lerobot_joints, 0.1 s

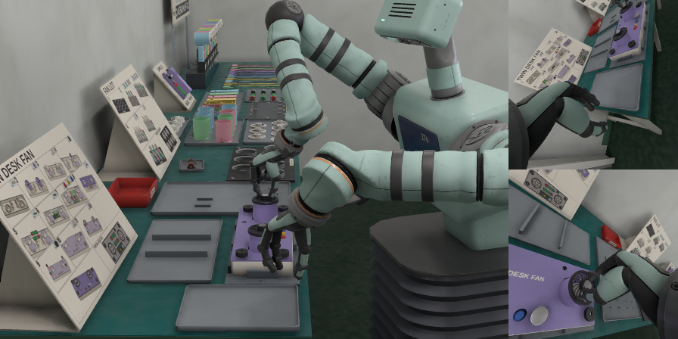R joints 140 52 -119 135 -127 95 -59, 430 -153 100, 0 0 -100, 70 -71 0, 9, tips 12 23 104, 13 53 105, 6 37 53. L joints 73 98 -55 108 137 -63 -15, 507 319 138, 0 0 -100, -58 82 0, 31, tips 13 -18 104, 20 -61 106, 5 -62 105. Torso joints 153. Base. Camera 781 1331 618, -21 -93 -29, -98 22 -1
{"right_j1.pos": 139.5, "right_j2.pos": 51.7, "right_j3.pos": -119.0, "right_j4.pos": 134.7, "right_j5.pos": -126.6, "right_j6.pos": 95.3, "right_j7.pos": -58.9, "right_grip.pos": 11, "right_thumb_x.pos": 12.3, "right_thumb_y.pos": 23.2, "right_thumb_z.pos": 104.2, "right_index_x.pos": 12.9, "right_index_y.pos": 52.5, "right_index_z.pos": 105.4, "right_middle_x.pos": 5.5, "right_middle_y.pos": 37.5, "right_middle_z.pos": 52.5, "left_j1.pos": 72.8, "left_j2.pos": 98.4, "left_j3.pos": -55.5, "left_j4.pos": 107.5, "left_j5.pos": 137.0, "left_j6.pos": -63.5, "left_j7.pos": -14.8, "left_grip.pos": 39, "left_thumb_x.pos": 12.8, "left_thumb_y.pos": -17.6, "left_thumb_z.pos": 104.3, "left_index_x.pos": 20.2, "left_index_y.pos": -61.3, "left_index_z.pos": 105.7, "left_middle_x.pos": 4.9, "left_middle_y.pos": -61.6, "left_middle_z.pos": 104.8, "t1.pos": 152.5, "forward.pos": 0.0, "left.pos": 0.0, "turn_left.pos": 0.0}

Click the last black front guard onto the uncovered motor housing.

{"right_j1.pos": 139.2, "right_j2.pos": 51.3, "right_j3.pos": -119.1, "right_j4.pos": 134.5, "right_j5.pos": -126.8, "right_j6.pos": 95.2, "right_j7.pos": -58.6, "right_grip.pos": 0, "right_thumb_x.pos": 13.7, "right_thumb_y.pos": 33.5, "right_thumb_z.pos": 101.8, "right_index_x.pos": 14.7, "right_index_y.pos": 42.2, "right_index_z.pos": 102.2, "right_middle_x.pos": 5.5, "right_middle_y.pos": 37.5, "right_middle_z.pos": 52.5, "left_j1.pos": 72.7, "left_j2.pos": 98.4, "left_j3.pos": -55.5, "left_j4.pos": 107.5, "left_j5.pos": 137.0, "left_j6.pos": -63.5, "left_j7.pos": -14.9, "left_grip.pos": 39, "left_thumb_x.pos": 12.8, "left_thumb_y.pos": -17.3, "left_thumb_z.pos": 104.3, "left_index_x.pos": 20.2, "left_index_y.pos": -61.4, "left_index_z.pos": 105.7, "left_middle_x.pos": 5.6, "left_middle_y.pos": -62.5, "left_middle_z.pos": 104.8, "t1.pos": 152.5, "forward.pos": 0.0, "left.pos": 0.0, "turn_left.pos": 0.0}
